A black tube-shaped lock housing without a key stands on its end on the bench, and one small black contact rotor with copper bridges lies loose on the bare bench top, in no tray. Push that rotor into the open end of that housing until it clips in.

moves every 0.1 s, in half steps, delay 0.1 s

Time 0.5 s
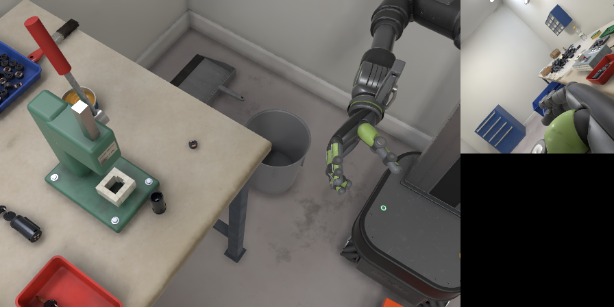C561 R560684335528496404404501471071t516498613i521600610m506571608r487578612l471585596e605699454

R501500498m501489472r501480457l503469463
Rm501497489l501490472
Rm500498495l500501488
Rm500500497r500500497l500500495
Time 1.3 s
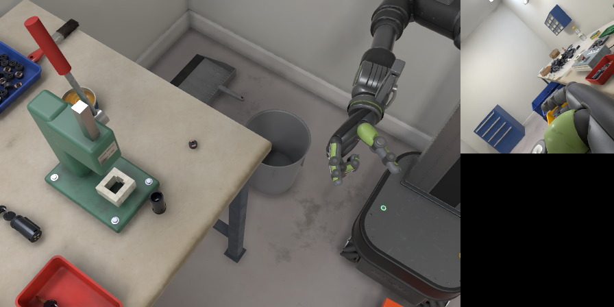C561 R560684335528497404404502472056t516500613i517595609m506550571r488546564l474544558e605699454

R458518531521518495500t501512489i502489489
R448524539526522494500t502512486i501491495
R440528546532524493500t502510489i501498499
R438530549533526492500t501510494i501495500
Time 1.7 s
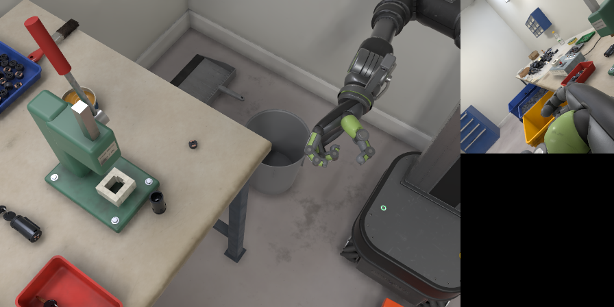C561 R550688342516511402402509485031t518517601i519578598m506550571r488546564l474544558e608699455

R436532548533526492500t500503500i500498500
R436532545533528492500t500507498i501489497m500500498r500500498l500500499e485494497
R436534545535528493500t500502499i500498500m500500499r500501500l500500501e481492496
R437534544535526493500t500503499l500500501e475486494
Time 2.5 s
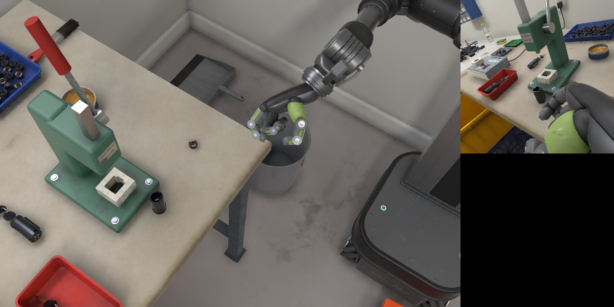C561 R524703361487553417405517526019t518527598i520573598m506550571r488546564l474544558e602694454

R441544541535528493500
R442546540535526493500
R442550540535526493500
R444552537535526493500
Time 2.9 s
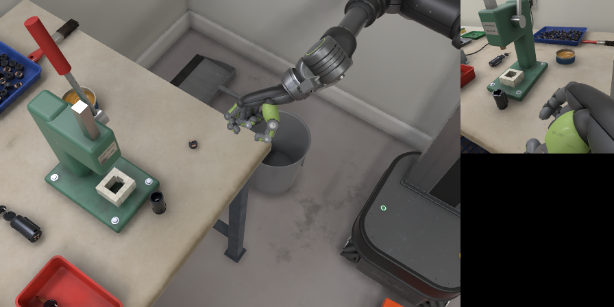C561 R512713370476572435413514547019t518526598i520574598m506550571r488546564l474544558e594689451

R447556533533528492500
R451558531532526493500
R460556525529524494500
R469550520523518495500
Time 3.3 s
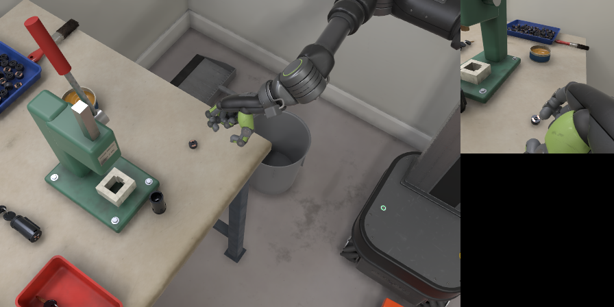C561 R501724377471585457423506563019t518526598i520574598m506550571r488546564l474544558e585684444

R480538515514510498500
R489526509
R497514505
hold
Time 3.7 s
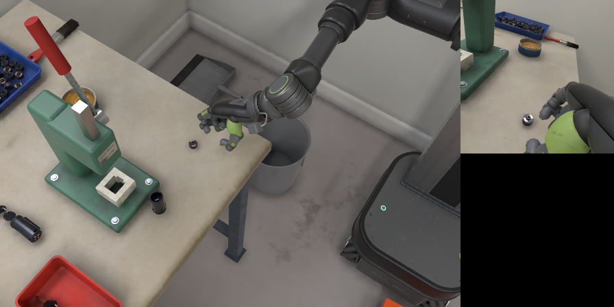C561 R497732380470589466427502568019t518526598i520574598m506550571r488546564l474544558e580681439

hold
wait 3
R504496498
hold
hold
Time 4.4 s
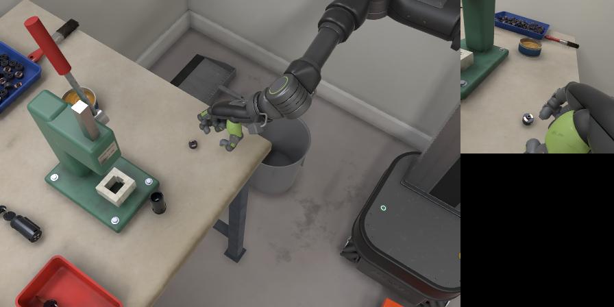C561 R497732380470589466427502568019t518526598i520574598m506550571r488546564l474544558e580681439

hold
R493500500500502500500
R483504500
R472510502500502500500
R465516504500504500500
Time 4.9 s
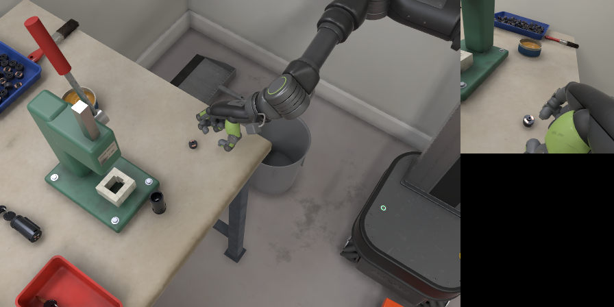C561 R496732380470589466427502569019t518526598i520574598m506550571r488546564l474544558e579680438

R462522502
R464524502502504501500
R474520501
R486514502500502500500
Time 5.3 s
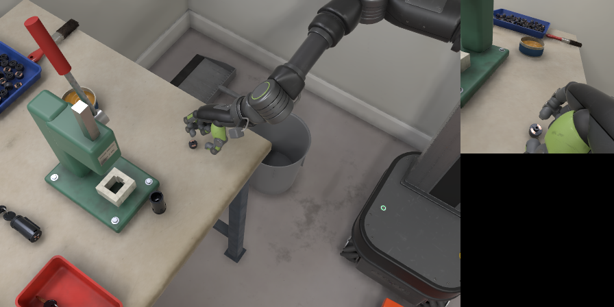C561 R488737381469589467429502570019t518526598i520574598m506550571r488546564l474544558e576678432

R494506501
hold
hold
hold
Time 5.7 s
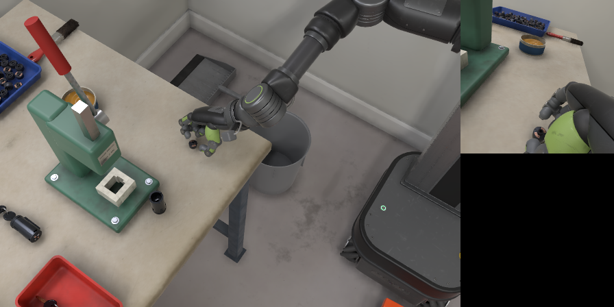C561 R486739381469589467430502571019t518526598i520574598m506550571r488546564l474544558e575678430

R503498500
R504502501
R504506501
R500508503
R498508503
R498508503
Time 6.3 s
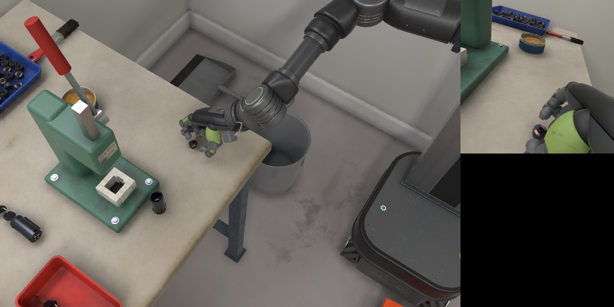C561 R486740381469589467430502571019t518526598i520574598m506550571r488546564l474544558e575678430

R499510504
R499508504
R498508506
R498508503
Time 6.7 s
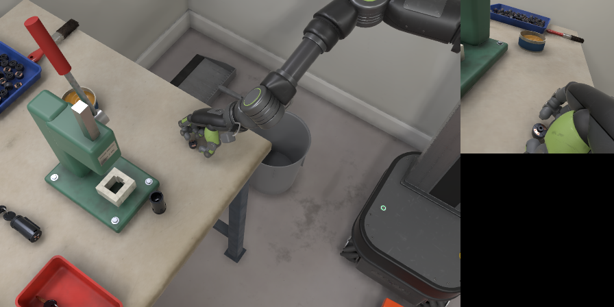C561 R485742382469589467429502571019t518526598i520574598m506550571r488546564l474544558e574678430

R498510503
R498510503
R498508506
R498508506
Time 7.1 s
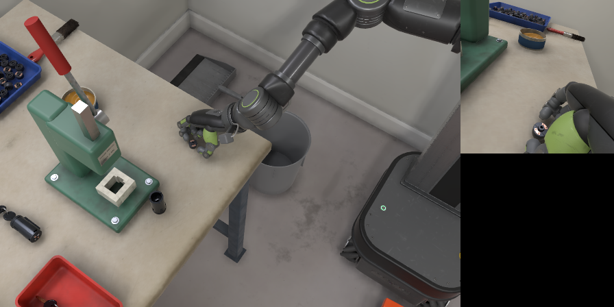C561 R485744383469589467429502571019t518526598i520574598m506550571r488546564l474544558e574678429

R498508503
R498508503
R498508503
R503498500
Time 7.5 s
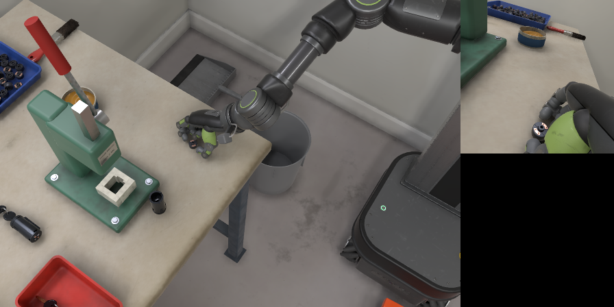C561 R484746384469589467429502571019t519527597i520574598m506550571r488546564l474544558e574678428

hold
hold
hold
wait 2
R503496500499500504500t500504500i501496500
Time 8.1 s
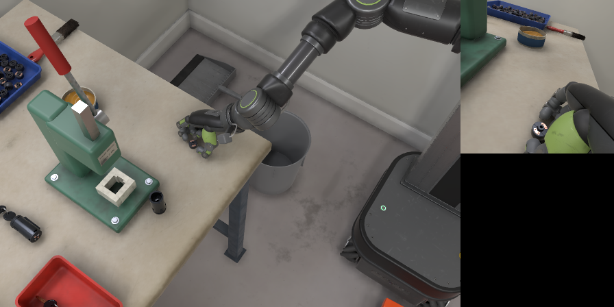C561 R484746384469589467430502571019t519527597i520574598m506550571r488546564l474544558e574678428

R503494500497500508500t500505500i501495500
Ri500495500
Ri500495500
R500498500i501495499
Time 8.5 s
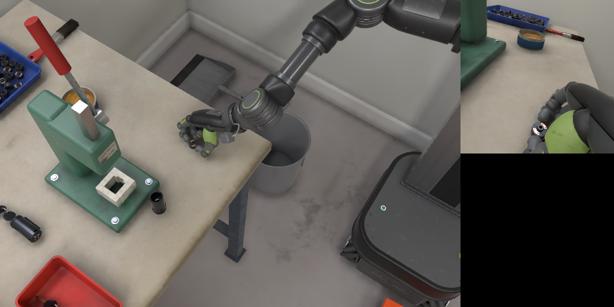C561 R484745384466588466430500571013t519531597i521570598m506550571r488546564l474544558e574678429

Rt500502500i501495499
Rt500503500i501495499
Rt500499500i500499500
Rt500501498i500498499m500500499r500500499l500500499
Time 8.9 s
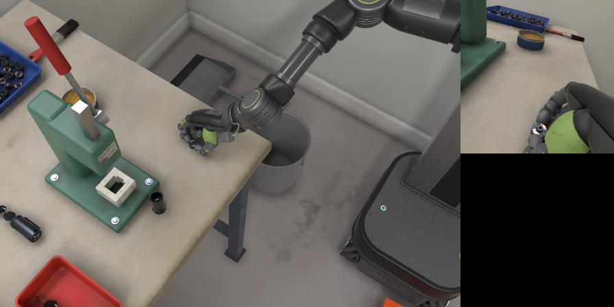C561 R484745384466588466430500571009t519532598i521565597m506550571r488546564l474544558e574678429

Rt500503497i500497498m500500497r500500497l501500498
Rt500504498i500496498
R501490498500498500500t500504499m500500497l501500498
R500474497500494500500m500500497r500500498l500500498
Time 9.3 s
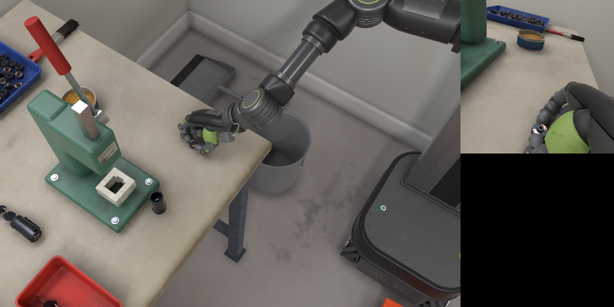C561 R484745384466588466430500571009t519533597i521565597m506550568r488546561l475544557e574678429

R496454488500490500500i501496498r500500498l500500498
R491440474500486500500m500500497r500500498l500500498
R482434453500484500500
R472438433500480500500m500500498r500500498l500500498
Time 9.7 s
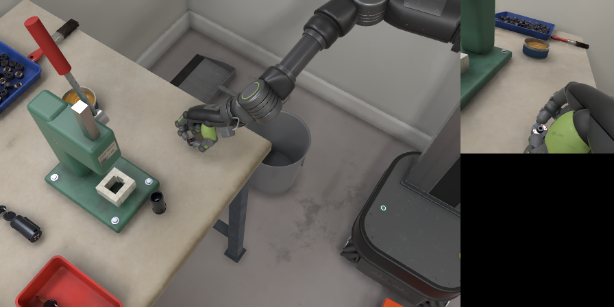C561 R483738382468588464425501567008t518533597i521565597m506550565r488546559l475544555e575678431

R465448414500478500500
R461460406502478501500
R463476410502480501500
R468488418499482502500
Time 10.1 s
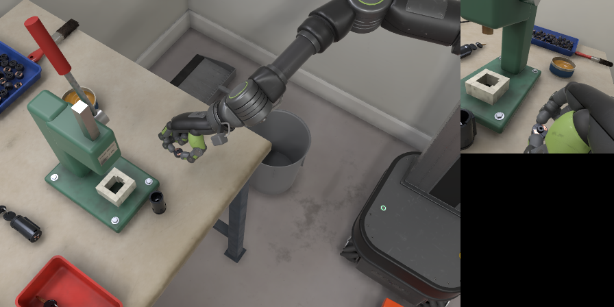C561 R477728367474588460417501556008t518533597i521565597m506550563r488546557l475544553e570674420

R474498433499484502500
R480500449499488502500
R488502469
R495500487500498500500
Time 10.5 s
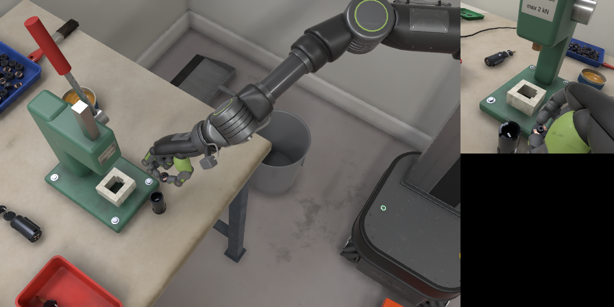C561 R471727352478588457411501546008t518533597i521565597m506550563r488546557l475544553e568672405

hold
hold
hold
hold
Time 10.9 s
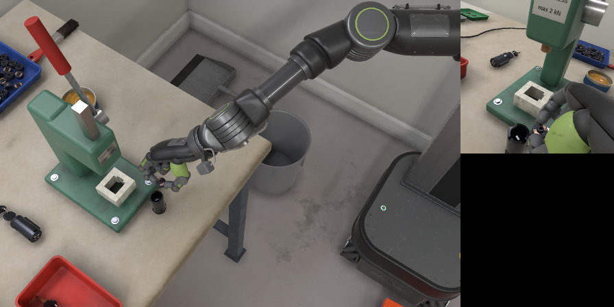C561 R470727351479588457411501545008t518533597i521565597m506550563r488546557l475544553e568673403

hold
R503498502
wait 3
R500498497
R499498492
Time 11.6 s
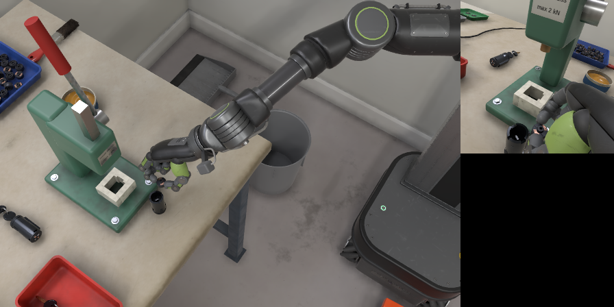C561 R470727351479588457411501545008t518533597i521565597m506550563r488546557l475544553e568673403

R494498484
R493500478
R491504479t501503499i500497499r500501499l500501500
R492508480t501501499r500501500
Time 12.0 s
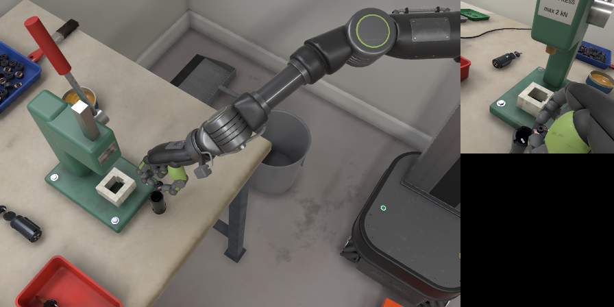C561 R469727348479588457411501545008t518533597i521565597m506550563r488546557l475544553e568674398

R496508485m500500501l500501501
R499506492m500500502r500500501l500500501
R501502498r500500501
hold
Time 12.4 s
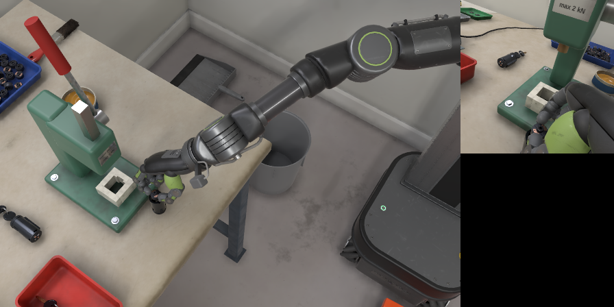C561 R467729345479588457411501545008t519533597i521565597m506550564r488547557l474545553e568677392

hold
hold
R504498501
R506500499
R506504499
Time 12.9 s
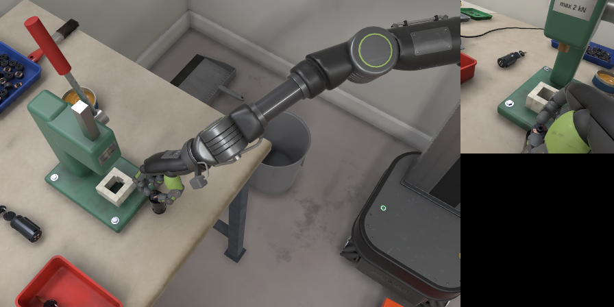C561 R467730345479588457411501545008t519533597i521565597m506550565r488547558l474545553e568677392

R506506499
R504506501
R503506500
R502506501
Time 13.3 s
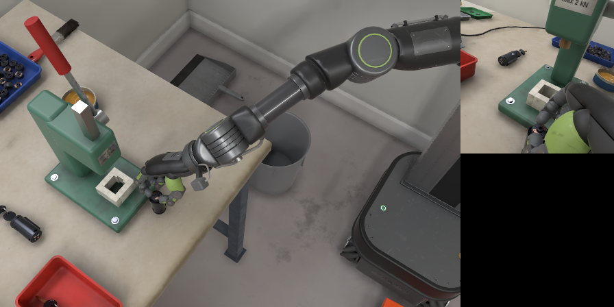C561 R467731345479588457411501545008t519533597i521565597m506550565r488547558l474545553e568677392

R503498500
hold
R502496501
hold
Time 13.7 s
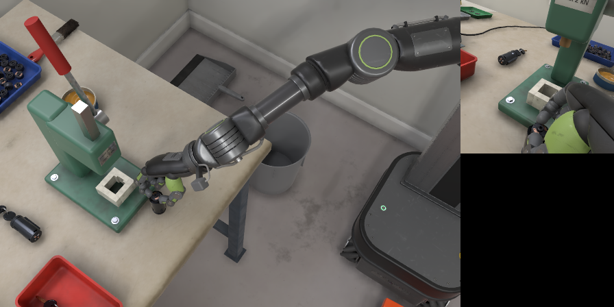C561 R467731345479588457411501545008t520533597i521565597m506550565r488547558l474545553e568678392

hold
hold
Rr500500501l500500501
Ri500499500
Rt500499500i500501500r500500499l500500499
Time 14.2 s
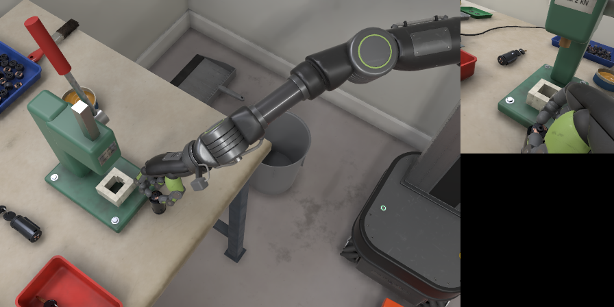C561 R467731345479588457411501545008t519533597i521565597m506550565r488547559l474545554e568677392

Rr500500499l500500499
Rt500498501i500502500
Rt500495501i499506500m500500501r500500501l500500501
Rt500490500i499511500m500500503r500499503
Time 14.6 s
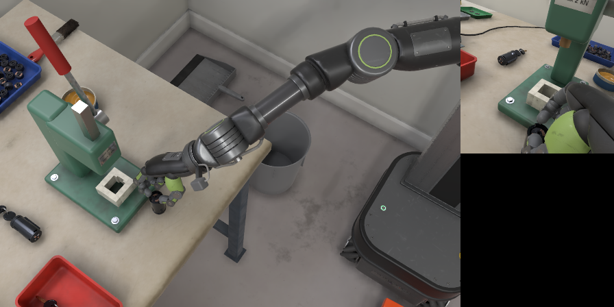C561 R467731345479588457411501545011t519532597i521567597m506550565r488547558l474545553e568677392

Rt499485502i498514500m500500504r500499504
Rt498485508i497516506m500500504r500500504l500499504
Rt497486512i497512510
Rt498492508
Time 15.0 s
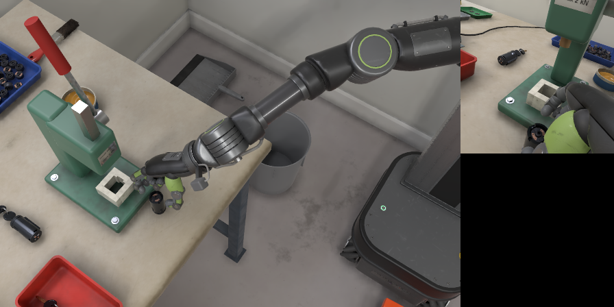C561 R467731345479588457411501545036t518515603i518584602m506550570r488546562l474544556e568677392

Ri499504504m500500501r500500501
Rt500499501
R506492499
R508482499
